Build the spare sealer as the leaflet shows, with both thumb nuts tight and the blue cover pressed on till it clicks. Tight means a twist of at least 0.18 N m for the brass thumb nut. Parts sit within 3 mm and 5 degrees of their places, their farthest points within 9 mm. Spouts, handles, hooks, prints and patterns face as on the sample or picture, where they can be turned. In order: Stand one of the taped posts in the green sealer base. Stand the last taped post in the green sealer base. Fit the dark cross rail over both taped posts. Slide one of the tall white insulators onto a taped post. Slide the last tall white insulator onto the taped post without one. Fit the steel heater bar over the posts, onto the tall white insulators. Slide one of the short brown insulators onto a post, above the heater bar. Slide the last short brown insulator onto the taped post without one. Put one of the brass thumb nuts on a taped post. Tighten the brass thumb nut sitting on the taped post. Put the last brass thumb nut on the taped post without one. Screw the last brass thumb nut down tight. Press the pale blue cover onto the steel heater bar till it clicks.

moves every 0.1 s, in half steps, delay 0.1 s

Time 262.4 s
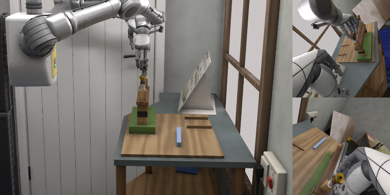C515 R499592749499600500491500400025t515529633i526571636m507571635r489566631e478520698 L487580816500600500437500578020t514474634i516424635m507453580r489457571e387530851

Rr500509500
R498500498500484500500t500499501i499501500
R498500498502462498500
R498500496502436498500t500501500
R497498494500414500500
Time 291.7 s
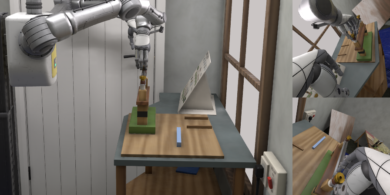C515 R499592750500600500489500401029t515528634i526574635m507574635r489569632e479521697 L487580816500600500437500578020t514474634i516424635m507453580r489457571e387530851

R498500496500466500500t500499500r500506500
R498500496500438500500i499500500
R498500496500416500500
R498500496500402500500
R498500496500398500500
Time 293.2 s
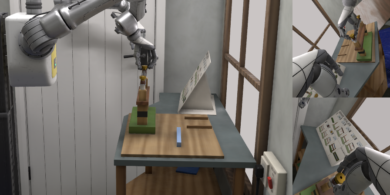C515 R499592749500600499581501559032t515527635i525575635m507575635r489575632e487501659 L487580816500600500437500578020t514474634i516424635m507453580r489457571e387530851

R502500498502462502500t501506500i500495500m500494500r500494500
R502502498502486502500t501505500i500494500m500499500r500494500
R498502498t500504499i500497499m500499499
Rt501511496i499495498m499498498
Rt502517494i499492497m499495498
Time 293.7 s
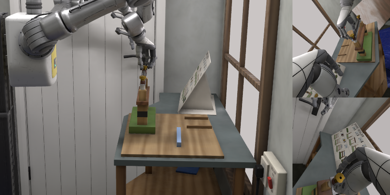C515 R499592749500600500564500577023t515531635i525570636m507571635r489566632e491507650 L487580816500600500437500578020t514474634i516424635m507453580r489457571e387530851

Rt502518494i499491497
Rt501516495
R498500498500510500500t501516495
R498500498500530500500t501516495
R498500498500556500500t501515495
R498500498500580498500t501515495i499490497e467464579
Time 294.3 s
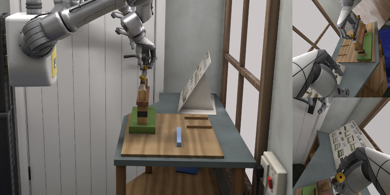C515 R499592749499600500571501570021t516533634i525570635m506570635r489566632e490505652 L487580816500600500437500578020t514474634i516424635m507453580r489457571e387530851

R498500500500594498500t501515495
R498500500500600498500t500515495
R500502498500600498500t500515495
R500502498498600500500t500516496e467508593
R498500498498600500500t500516496
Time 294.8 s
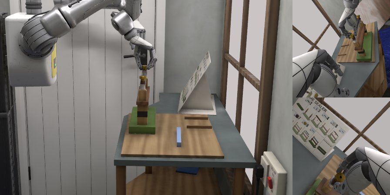C515 R499592749500600501600500497021t516533634i525570635m506570635r489566632e482500673 L487580816500600500437500578020t514474634i516424635m507453580r489457571e387530851

R498502498498602500500t500516496
R498502498500602498500t500516495
R498502498500600500500t500516495
R498502498500600500500t500516495
R498502498500600500500t500515495
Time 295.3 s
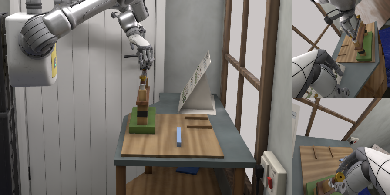C515 R499592750500600501560501420021t516533634i525570635m506570635r489566632e477508691 L487580816500600500437500578020t514474634i516424635m507453580r489457571e388530851

R498502498500590500500t500515495
R498502498500570500500t500515495
R498502498500544500500t500508498i499495499m500497499
Rt500500501i500499500m500499500
Rt500499500i500501500m500501500r500501500
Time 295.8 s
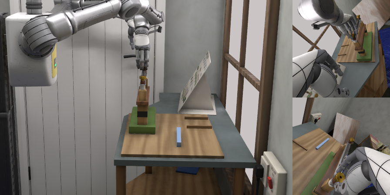C515 R499592750500600500494500400021t516533634i525570635m506570635r489566632e479521697 L487580816500600500437500578020t514474634i516424635m507453580r489457571e387530851

hold
Rt500500499i500501500m500502500r500502500
Rt500499500i500501500r500502500
Rt499496500i500504500m500504500r500505500
Ri500505500r500504500
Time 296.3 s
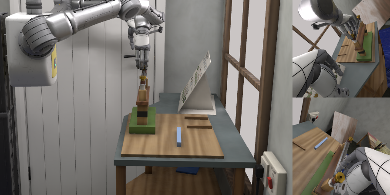C515 R499593750500600500493500400025t515531634i525573635m506573635r489568632e479521697 L487580816500600500437500578020t514474634i516424635m507453580r489457571e387530851

Rt499496500i500503500m500502500r500504500
Ri499500500r500505500
R500500496500484500500
R500500496500464500500
R498500496500436500500
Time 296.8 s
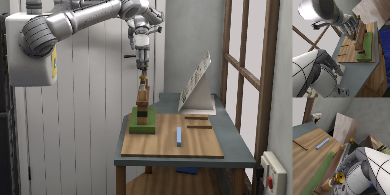C515 R500593750500600500501500400032t515527634i525575635m506575635r489575632e479520697 L487580816500600500437500578020t514474634i516424635m507453580r489457571e387530851

R497500494500414500500
R497500494500402500500e493440473
R497500494500400500500
R498498496500400500500
R498498496500400500500
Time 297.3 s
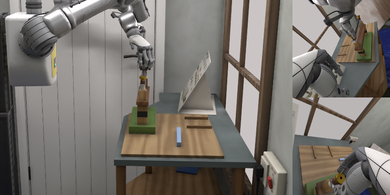C515 R499593749500600500572500431032t515526634i524575635m506575635r489576632e477507691 L487580816500600500437500578020t514474634i516424635m507453580r489457571e387530851

R498500496500400500500
R498500496502402500500
R498500496502402500500
R499500494502402502500
R499502494502400502500e534512403
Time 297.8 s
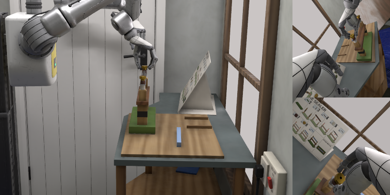C515 R499592749500600500600500505032t515526634i524575635m506575635r489576632e482500672 L487580816500600500437500578020t514474634i516424635m507453580r489457571e387530851

R499502494502402502500
R500500496502416500500
R501500496502438500500
R500500498502464502500
R500502498
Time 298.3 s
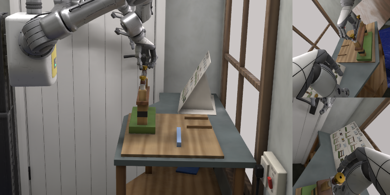C515 R499592749501600500566500575032t515526634i524575635m506575635r489576632e490505651 L487580816500600500437500578020t514474634i516424635m507453580r489457571e387530851

hold
hold
hold
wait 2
R500502498
hold
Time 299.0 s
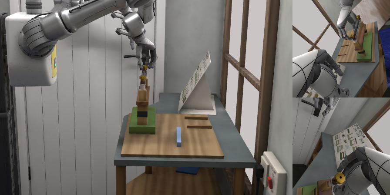C515 R499592749500600500562500578032t515526634i524575635m506575635r489576632e491507649 L487580816500600500437500578020t514474634i516424635m507453580r489457571e387530851

hold
R496502497
R494502497500500498500t500502500i500499500m500498500r500497500
R496500499t501505500i500495500m500495500r500494500
Rt501508500i500492500m500492500r500491500
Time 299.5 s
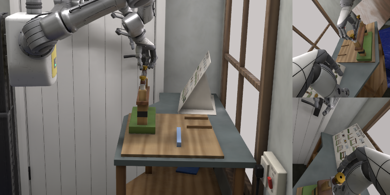C515 R499592749500600500562500578031t515527634i524575635m506574635r489574632e491507649 L487580816500600500437500578020t514474634i516424635m507453580r489457571e387530851

Rt502510500i500489500m500490500r500494500
Rt500508498i500496499m500498499
Rt502520493i499491496m500496497
Rt503532486i498485493m500493495
R498502496500504500500t503531487i498484494
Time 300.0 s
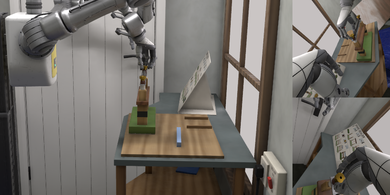C515 R499592749500600500562500578021t516533634i525570635m506570635r489567632e491507650 L487580816500600500437500578020t514474634i516424635m507453580r489457571e387530851

R498500498500522500500t503530487i498481493m500489496r500498500
R498500498500542500500t503529488m500488496
R496500500500568500500t503529488i497480493
R498502498500590500500t503529488e465466589
R498502500498602498500t503529488
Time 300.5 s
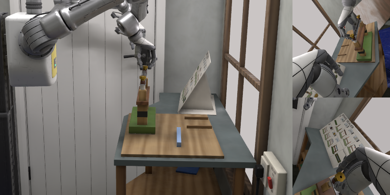C515 R499592749499600500582500558019t516535633i526570635m507570635r489565632e488503657 L487580816500600500437500578020t514474634i516424635m507453580r489457571e387530851

R498500498498604498500t503530488
R498502498498602498500t503530488
R500502498500602498500t503530488
R500502496500604500500t503530488
R498502496500604500500t503530488e479536575
